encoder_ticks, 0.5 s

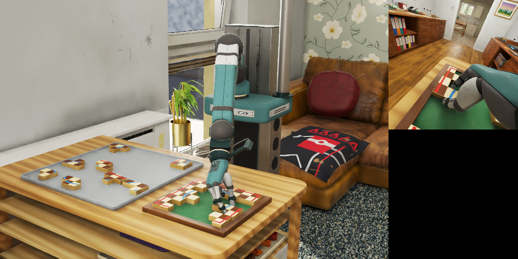R joints -28 61 75 0 38, 698 371 26, 1 43 -90, 100 -3 0, 14, tips 16 26 124, 15 66 125, 7 45 64. Torso joints 561. Base. Camera 1786 1025 610, -79 -56 -27, -58 82 0
1734,2741,2902,2051,2482,14,16,26,124,15,66,125,7,45,64,561,0,0,2048

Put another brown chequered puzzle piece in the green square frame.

1734,2741,2902,2051,2482,20,16,21,124,15,71,126,7,45,64,561,0,0,2048
